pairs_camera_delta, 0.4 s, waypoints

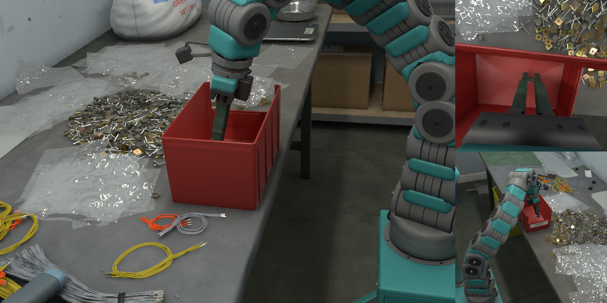R -18 -20 956, -16 84 52, 24 -48 84, 13. Camera 1239, -6 -87 -48

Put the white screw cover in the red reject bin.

position x=+2 y=+22 z=+13 rotation rx=-0.3 ry=+0.5 rz=-0.5 grip=-1
